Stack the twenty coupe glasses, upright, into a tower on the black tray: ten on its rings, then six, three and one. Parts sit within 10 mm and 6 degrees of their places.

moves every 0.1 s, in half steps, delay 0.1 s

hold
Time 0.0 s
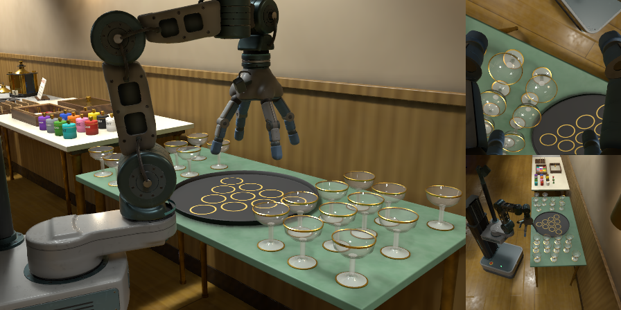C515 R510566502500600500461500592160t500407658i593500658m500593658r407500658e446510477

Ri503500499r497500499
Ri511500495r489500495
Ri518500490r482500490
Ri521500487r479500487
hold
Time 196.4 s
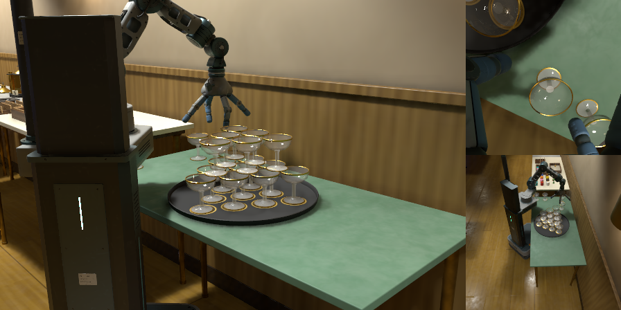C515 R483593686499600500451500587105t500438657i626500636m500562658r374500636e432488658

R501540553e518528534
R500526535e510518522
R500510515e501508507
hold
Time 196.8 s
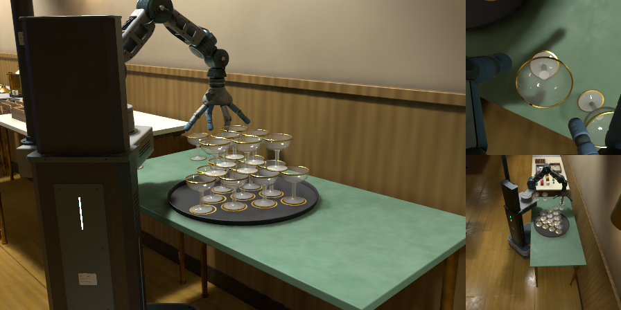C515 R483600696500600499452501588105t500438657i626500636m500562658r374500636e435492664

hold
R500500500
R500504500
R500520500
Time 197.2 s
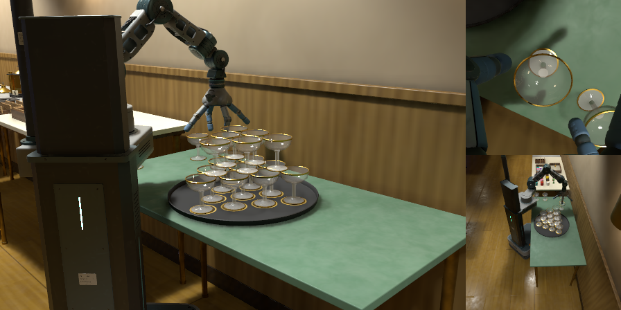C515 R483600696500600500452500587105t500438657i626500636m500562658r374500636e435492664

R501536498
R500544500
R500542500
R500532500
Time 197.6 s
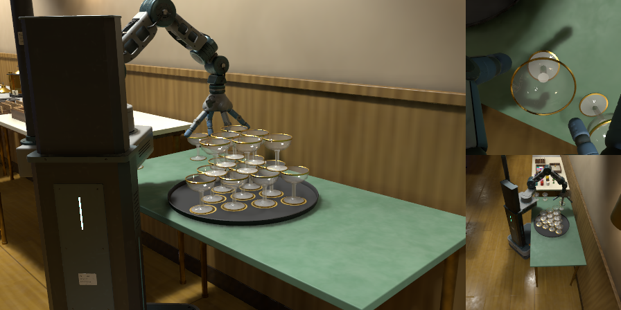C515 R483608696500600500452500587105t500438657i626500636m500562658r374500636e439496666

R500520500
R500508500
hold
hold
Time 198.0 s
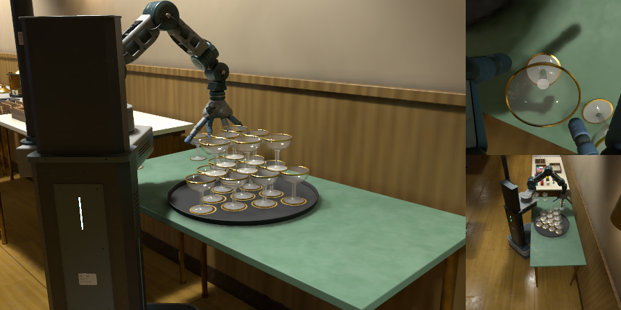C515 R483611696500600500452500587105t500438657i626500636m500562658r374500636e440497666

Rt500510500m500492500
hold
Rm500492500
Rm500492499
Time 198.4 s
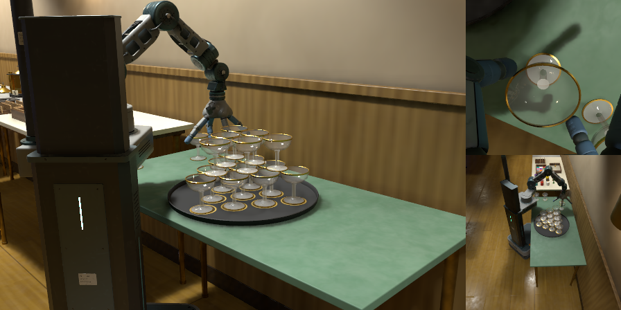C515 R483611696500600500452500587089t500447657i626500636m500555658r374500636e439497666

Rt500503500m500493499
Rt500504500m500493499
R500500500t500505500
Rt500505500m500493499
Rt500505500
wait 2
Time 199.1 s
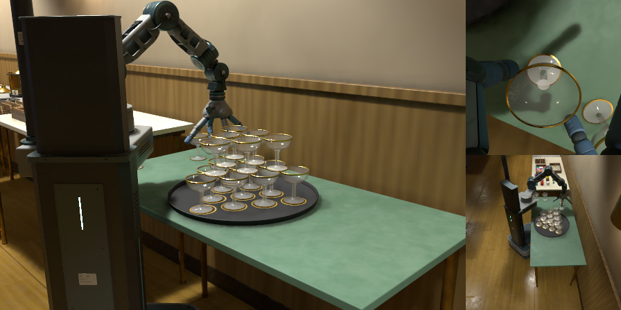C515 R483611696500600500452500587085t500449658i626500636m500552657r374500636e439497666

R501490498t500504499
R502478496
R504454491
R505434483
R512416466
